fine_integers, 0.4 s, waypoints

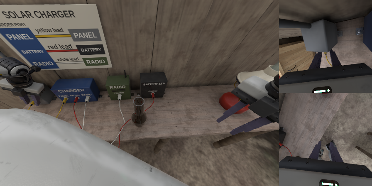R 381 -201 177, 0 0 -100, -63 -78 0, 37. L 175 712 57, -21 42 -88, 41 -78 -47, 33. Base. Camera 141 31 495, 60 26 -76, 40 -92 0
38079,-20089,17710,29576,-10511,-22,3697,17521,71167,5687,-25834,-6377,1482,3298,0,0,0

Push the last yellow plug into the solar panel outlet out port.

38085,-20082,17707,29576,-10509,-22,3697,17643,69930,7837,-25853,-6369,1493,4972,3,8,-4
